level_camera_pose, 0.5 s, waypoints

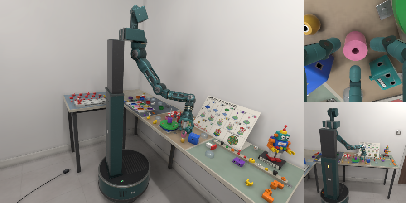R 291 541 998, 0 100 0, 37 0 93, 48, tips 0 -32 152, 28 16 152, -28 16 152. Base. Camera 1391, 3 32 95, 100 -9 0
R573635500500600500537500593048t500500500i500500500m500500500 B500500500

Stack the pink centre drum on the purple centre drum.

R573640500500600500537500593048i500499500
